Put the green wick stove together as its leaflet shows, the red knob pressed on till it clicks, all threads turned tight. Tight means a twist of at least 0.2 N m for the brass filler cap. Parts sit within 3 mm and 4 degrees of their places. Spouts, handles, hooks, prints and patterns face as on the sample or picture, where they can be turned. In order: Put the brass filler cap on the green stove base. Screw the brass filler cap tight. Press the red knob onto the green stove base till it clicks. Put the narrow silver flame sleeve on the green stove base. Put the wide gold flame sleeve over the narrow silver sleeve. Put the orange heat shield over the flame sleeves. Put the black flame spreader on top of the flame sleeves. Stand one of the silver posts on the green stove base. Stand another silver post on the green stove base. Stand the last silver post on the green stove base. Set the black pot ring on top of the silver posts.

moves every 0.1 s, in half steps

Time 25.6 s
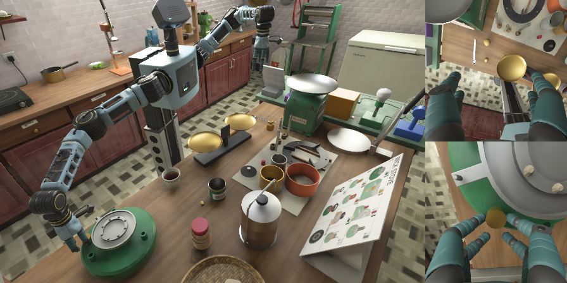C538 R375681353500600500571500429030t519477631i519524632m481518631r481482631e380609427 L555597533500600500461500408112t519566631i519434631m481434631r481566631e527555603

R499498504500500500500t500513495i500481493m500483493r500516493
R495498509500546500500t500523490i500466483m500469483r500531483
R491500516500594500500t500526487i500461478m500467479r500533479
R491498522500632500500t500522491i500465482m500481489r500519489e485508520
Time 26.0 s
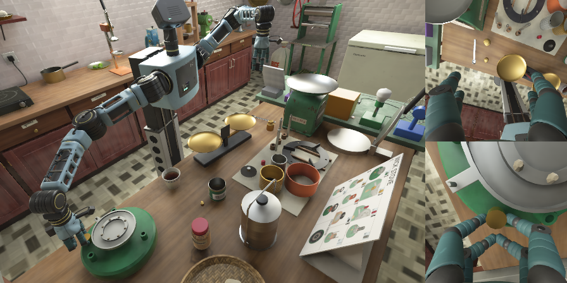C538 R374682354500600500550500413026t519480630i519522631m481505625r481495625e379609428 L555597533500600500461500408112t519566631i519434631m481434631r481566631e527555603

R491498527500650500500t500520492i500468484m500484491r500516491e482508524
R498498527500658500500t500518493i500470486m500486493r500514493e482510530
R502498526500652500500t500514496i500477491m500490495r500510495e483510526
R502498520500612500500t500505499i500492498m500496498r500504498
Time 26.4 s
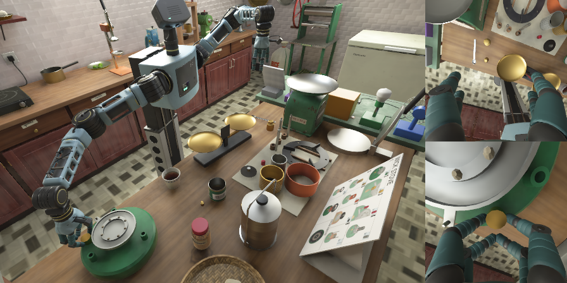C538 R374682357500600500472500404027t519479630i519522631m481505626r481494626e376611432 L555597533500600500461500408112t519566631i519434631m481434631r481566631e527555603

R501498511500558500500t500499500i500501500m500501500r500499500
R498498499500482500500t500497500i500503500m500503500r500497500
R497498489500418500500t500496500i500504500m500504500r500496500
R497498482500372500500
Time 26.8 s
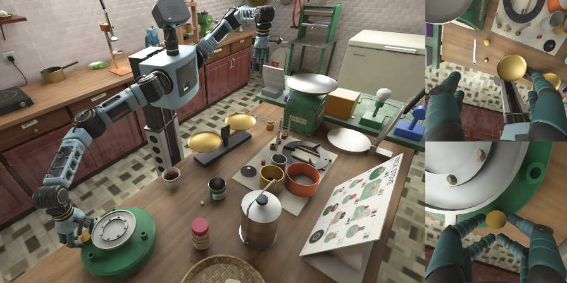C538 R374681357500600500472500404033t519476631i519525631m481508626r481491626e376611432 L555597533500600500461500408112t519566631i519434631m481434631r481566631e527555603

R498498479500350500500t500499500i500501500m500509502r500491502
R505498478500340500500t500501500m500512503r500489503
R509498480500346500500t500504500i500495500m500507504r500493504
R508498488500386500500
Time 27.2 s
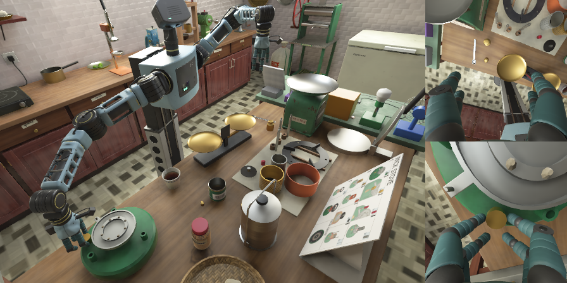C538 R374682354500600500550500413033t519476631i519525631m481518629r481482629e379610428 L555597533500600500461500408112t519566631i519434631m481434631r481566631e527555603

Rt500504500i500495500
Rt500499500i500499500m500502501r500498501
R499498502498500499500t500511496i500480493m500483493r500517494
R495498509498546499500t500523490i500464481m500467481r500533482
